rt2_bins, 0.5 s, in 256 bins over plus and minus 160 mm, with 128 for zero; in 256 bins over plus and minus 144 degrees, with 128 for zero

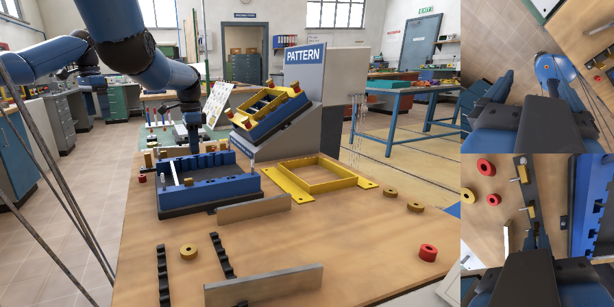R 482 -9 58, 0 0 -100, -58 -82 0, 9. L 337 299 175, 0 0 -100, 0 -100 0, 94. Base. Camera -64 -588 313, 74 58 -34, 60 -80 -4

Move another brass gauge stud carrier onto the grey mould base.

0 120 117 173 128 128 128 254 128 128 128 128 128 128 0 128 128 128
